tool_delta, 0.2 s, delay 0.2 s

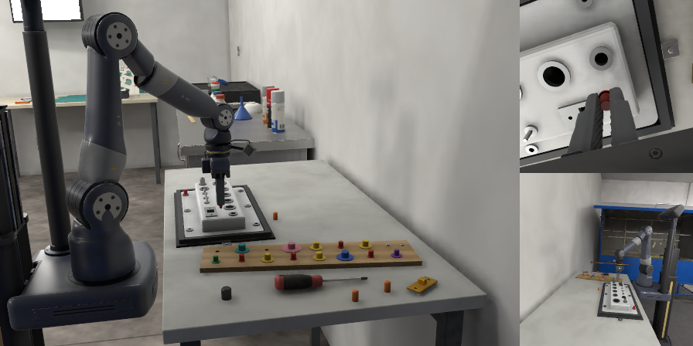R -116 436 1357, -1 100 0, 15 0 -99, 10. Base. Camera 531, -1 26 97, 100 3 0

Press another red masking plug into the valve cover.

R451414489500500500490 B500500500
